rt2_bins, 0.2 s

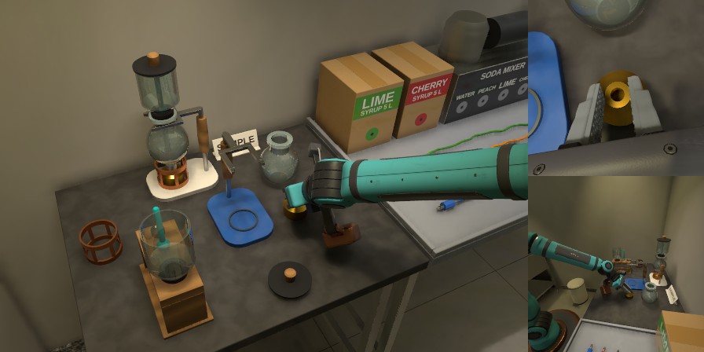R 698 1 56, 61 -27 -74, -40 -92 0, 25. Camera 201 623 811, 53 -54 -66, -71 -70 0

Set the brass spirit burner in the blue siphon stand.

0 128 129 129 128 128 128 218
